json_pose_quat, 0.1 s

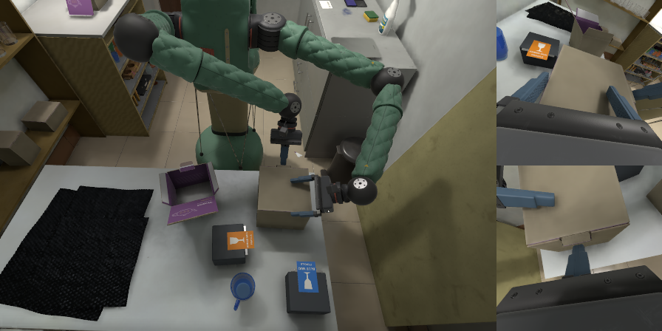R 660 301 898, 57 -2 -82, -3 -100 0, 0. L 816 331 912, -8 -91 -41, -99 3 12, 110. Base. Camera 1210 181 1657, -57 -1 -82, -4 100 1
{"right": {"position": [0.660, 0.301, 0.898], "rotation": [0.005, 0.954, -0.013, 0.301], "gripper": 0.000}, "left": {"position": [0.816, 0.331, 0.912], "rotation": [0.423, 0.607, -0.581, 0.341], "gripper": 0.110}, "base": [0.000, 0.000, 0.000]}

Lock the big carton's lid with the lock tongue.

{"right": {"position": [0.674, 0.301, 0.902]}, "left": {"position": [0.815, 0.330, 0.908], "rotation": [0.416, 0.605, -0.586, 0.342]}}
